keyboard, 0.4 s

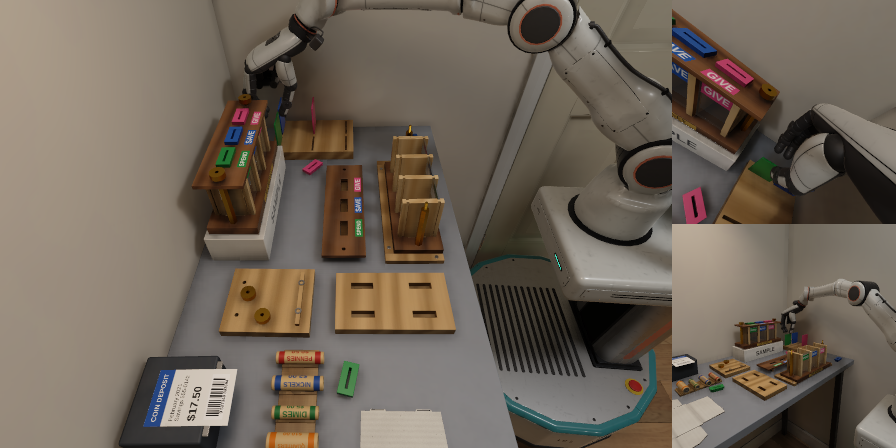R -173 489 852, -5 100 0, -100 -5 2, 24, tips 22 44 177, 33 89 178, 9 89 178, -14 57 94, -30 55 84. Base. Camera 620, -2 73 68, 100 3 0

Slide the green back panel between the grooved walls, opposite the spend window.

> d2 f7 s1 x10 thumb 0 6 0 index 0 -5 0 middle 0 -5 0
